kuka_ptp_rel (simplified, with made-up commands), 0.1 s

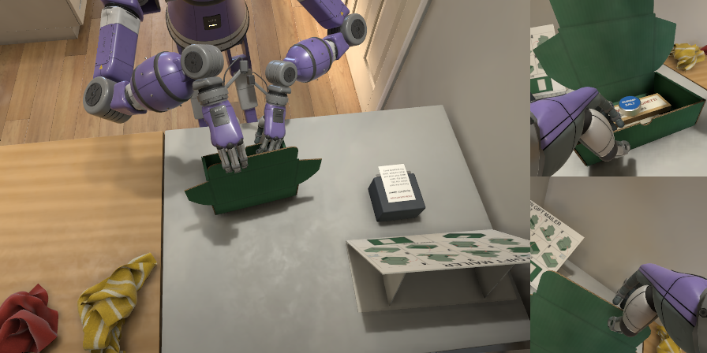R joints 90 24 -53 113 27 -97 61, 566 -29 293, 26 9 -96, 96 0 26, 22, tips 15 29 124, 21 65 126, 4 66 125, -12 66 121. L joints 42 46 -52 132 12 -63 77, 405 52 64, 7 -43 -90, -100 0 -7, 24, tips 15 -28 124, 21 -66 125, 4 -67 125, -13 -67 122. Torso joints 446. Base. Camera 991 -73 1030, -44 11 -89, 25 97 -1

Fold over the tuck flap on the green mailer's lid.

R: GRIP(18.6)
R: SET_thumb({thumb_x -0.1, thumb_y 2.3, thumb_z -0.1})
R: SET_index({index_x 0.1, index_y -4.3, index_z 0.2})
R: SET_middle({middle_x 0.0, middle_y -2.1, middle_z -0.1})
R: SET_ring({ring_x 0.0, ring_y -1.9, ring_z 0.0})
L: GRIP(20.7)
L: SET_thumb({thumb_x -0.1, thumb_y -2.3, thumb_z -0.1})
L: SET_index({index_x 0.0, index_y 3.0, index_z -0.2})
L: SET_middle({middle_x 0.0, middle_y 3.2, middle_z -0.1})
L: SET_ring({ring_x 0.0, ring_y 3.9, ring_z 0.0})
